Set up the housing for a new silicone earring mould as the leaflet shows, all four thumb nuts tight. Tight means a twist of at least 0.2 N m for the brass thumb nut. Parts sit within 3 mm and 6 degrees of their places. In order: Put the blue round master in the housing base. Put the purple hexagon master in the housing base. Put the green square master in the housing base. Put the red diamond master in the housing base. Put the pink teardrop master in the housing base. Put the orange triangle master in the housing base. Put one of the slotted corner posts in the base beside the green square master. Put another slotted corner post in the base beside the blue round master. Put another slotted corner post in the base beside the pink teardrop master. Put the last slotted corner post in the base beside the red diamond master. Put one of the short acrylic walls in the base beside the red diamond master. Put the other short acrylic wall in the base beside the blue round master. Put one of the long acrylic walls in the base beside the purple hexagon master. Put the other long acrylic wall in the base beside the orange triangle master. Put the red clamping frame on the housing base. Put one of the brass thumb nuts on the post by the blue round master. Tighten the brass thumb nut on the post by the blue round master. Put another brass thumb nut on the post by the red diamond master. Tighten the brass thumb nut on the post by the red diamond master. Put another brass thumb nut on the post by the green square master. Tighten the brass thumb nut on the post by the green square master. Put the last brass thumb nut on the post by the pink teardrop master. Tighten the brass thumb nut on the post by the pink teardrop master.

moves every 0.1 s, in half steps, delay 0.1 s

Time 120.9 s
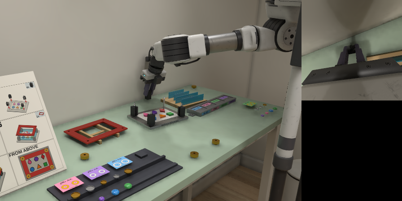C519 R501615619479594527575498566021e523543515

R512454479499446478500
R513478476499440476500
R513492474499438476500e502514498
R511494475498436478500
R513494474498434480500
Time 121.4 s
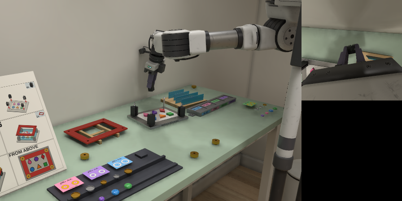C519 R504606614485597518538488592021e523542514

R513492474496434482500
R515494474494436483500
R513494474492436483500
R513494474492434485500
R513492474490434487500
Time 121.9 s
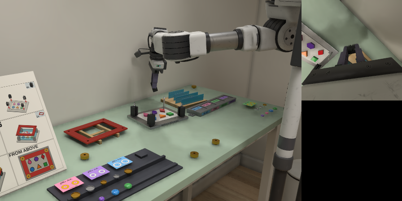C519 R507605607494600508477491597021e524542514

R513492474489434489500
R513492474489434489500e500504502
R513492474487434491500
R513492474485432492500
R513492474485434494500
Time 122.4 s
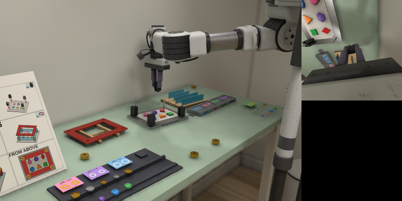C519 R511603600503600497425505566021e524542514

R513492474483434496500
R513492474482434498500
R513492476482434500500
R515492474480436500500e498468500
R513490474478436501500e498462500
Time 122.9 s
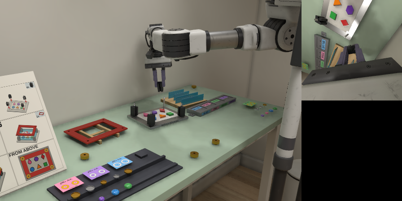C519 R514600594512598486401513510021e523540514

R513490474478436502500
R513492476478436504500e500468500
R513492474477440507500e498452504
R512492479479446506500e500466502
R507506487484464504500e498488504
